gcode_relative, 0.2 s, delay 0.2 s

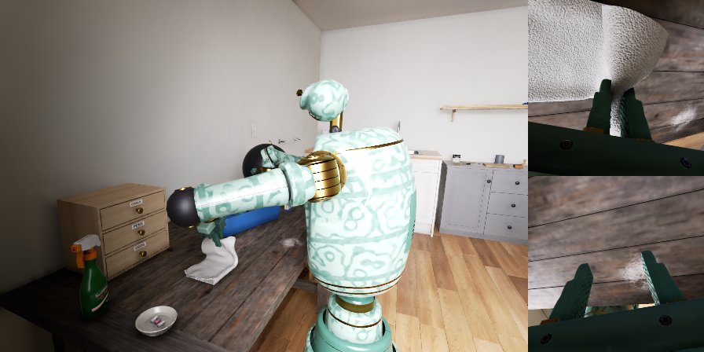R 424 -210 172, 1 17 -99, 0 -99 -17, 54. L 476 86 95, -1 -41 -91, -3 -91 41, 11. Base. Camera -95 922 539, 42 -89 -19, -91 -42 0

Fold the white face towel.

T2 G91 G1 X0.3 Y20.8 Z-15.8 A-5.2 B-0.1 C0.2 S8.4
